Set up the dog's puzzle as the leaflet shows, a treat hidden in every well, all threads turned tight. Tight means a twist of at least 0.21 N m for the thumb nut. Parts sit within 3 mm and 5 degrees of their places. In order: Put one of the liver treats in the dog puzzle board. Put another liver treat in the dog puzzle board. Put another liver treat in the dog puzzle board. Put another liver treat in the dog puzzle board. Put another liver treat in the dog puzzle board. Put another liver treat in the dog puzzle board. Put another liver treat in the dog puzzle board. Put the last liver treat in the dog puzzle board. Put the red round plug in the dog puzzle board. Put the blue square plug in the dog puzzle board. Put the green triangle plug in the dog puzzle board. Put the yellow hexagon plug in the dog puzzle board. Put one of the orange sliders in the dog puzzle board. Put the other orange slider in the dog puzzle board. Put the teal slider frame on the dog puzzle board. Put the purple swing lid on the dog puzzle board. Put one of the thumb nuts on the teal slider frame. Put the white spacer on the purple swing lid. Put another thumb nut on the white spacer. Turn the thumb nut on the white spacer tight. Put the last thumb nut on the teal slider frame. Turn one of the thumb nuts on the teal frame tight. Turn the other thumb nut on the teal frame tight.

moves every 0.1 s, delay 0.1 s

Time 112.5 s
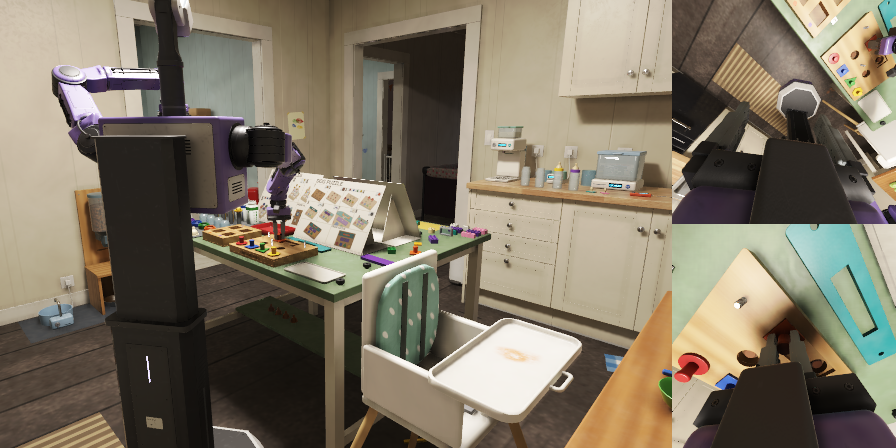C513 R441618684500600500597500523019e460530610 L350516662500600500598500481094e292470602

hold
hold
R500500500500500500516
hold
hold
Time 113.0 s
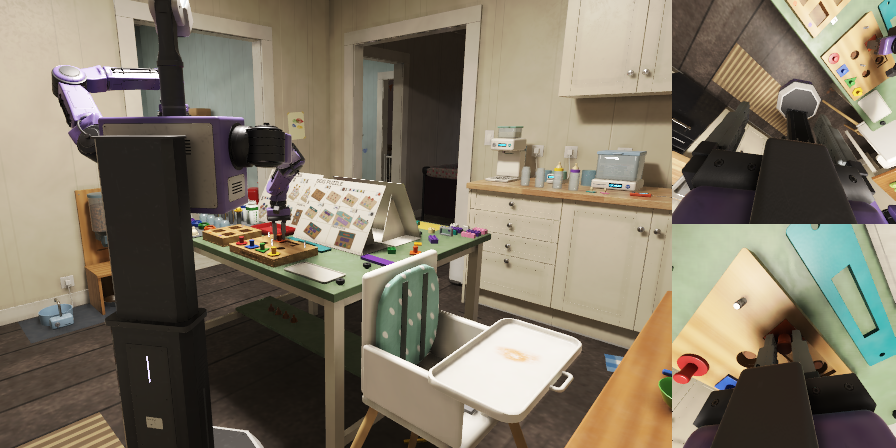C513 R441619684500600500597500523034e460530610 L350516662500600500598500481094e292470602

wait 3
R500491499
R501482499
R507471496
R516468491
R536473480
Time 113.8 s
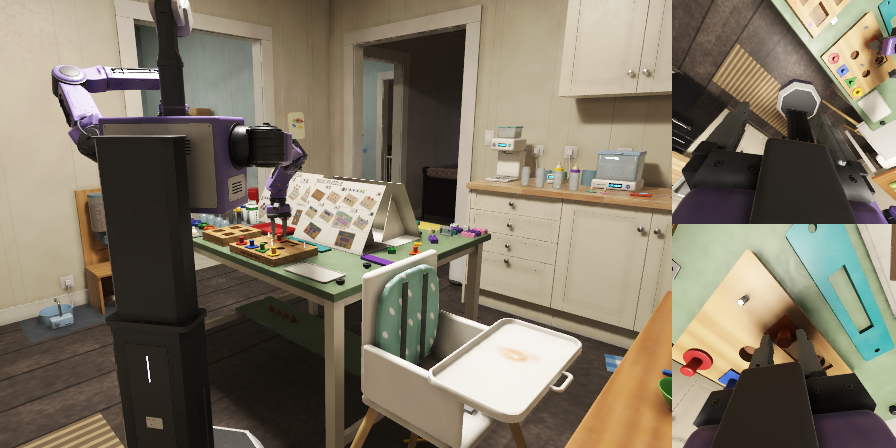C513 R441614684500600500597500523035e463525610 L350516662500600500598500481094e292470602

R555483468e563464482
R569492459e571471473
R576497455e570478466
R577499454e563481462
R577500453499500500500e558486458
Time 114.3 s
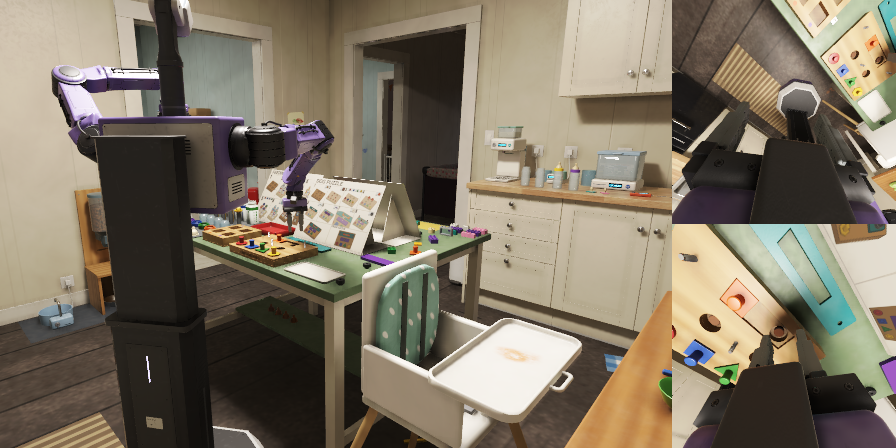C513 R462607672500600501597500523035e487511603 L350516662500600500598500481094e292470602

R576500453e553490455
R577500453e549495452
R577500454e544498450
R578501454e539501449
R577501454e534504449
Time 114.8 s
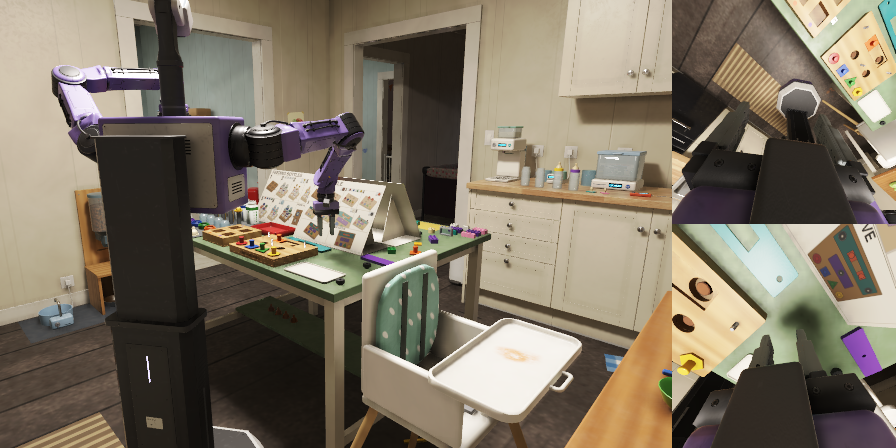C513 R493607654500600501597500523035e509507584 L350516662500600500598500481094e292470602

R577501454e530507447
R577501454
R577501454
R577500454
R576500454
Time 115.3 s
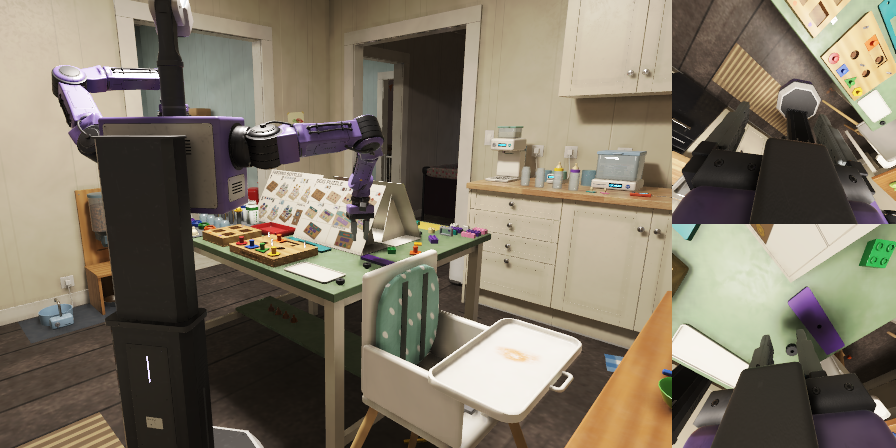C513 R525607635500600500597500523035e522509563 L350516662500600500598500481094e292470602

R576500455
R575501455
R570501459
R561500464
R546500473
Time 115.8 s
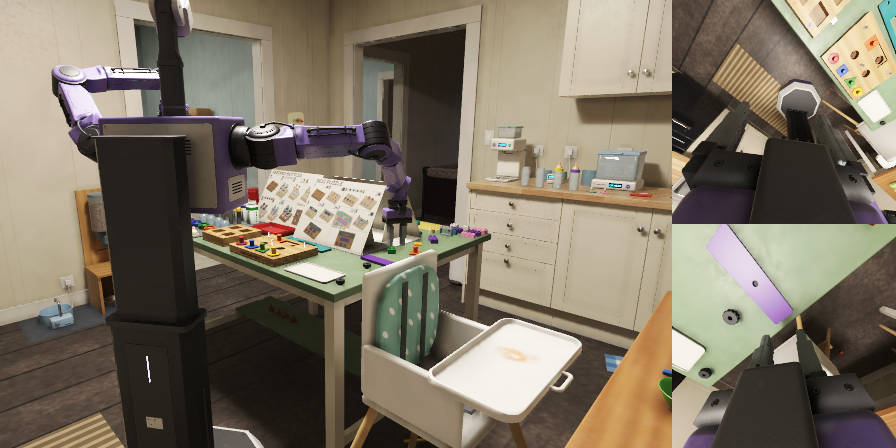C513 R556607617499600500597501523035e525513549 L350516662500600500598500481094e292470602

R531499481
R517500490
hold
hold
R501499500
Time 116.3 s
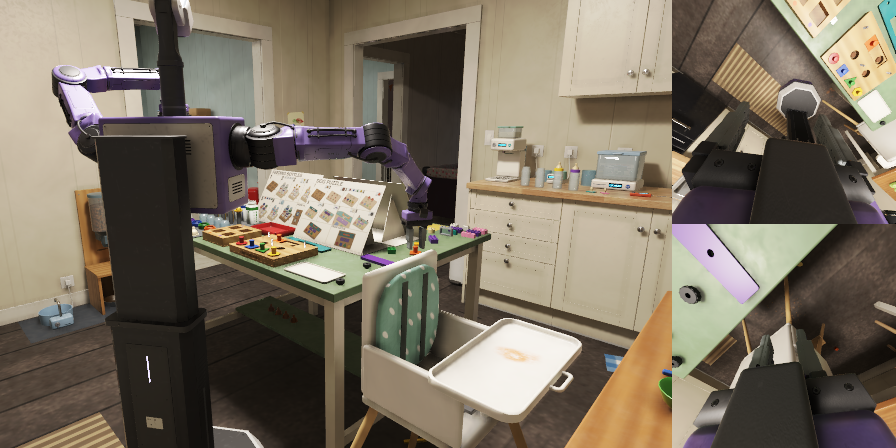C513 R569607609499600500597501523035e525515548 L350516662500600500598500481094e292470602

hold
hold
B503500500
B513500500
B527500500
B541500499
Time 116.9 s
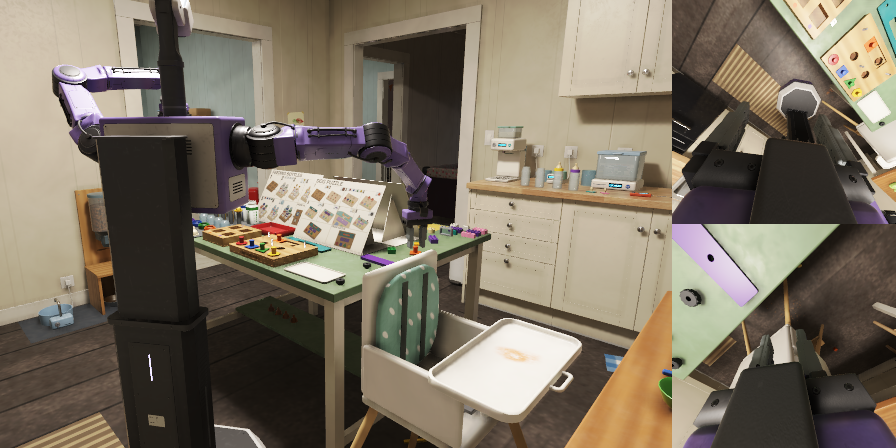C513 R569607611500600501597500523035e526515550 L350515664500600501598500482094e292470603

B552500498
B559500498
B562500498
B562500499
B557500499
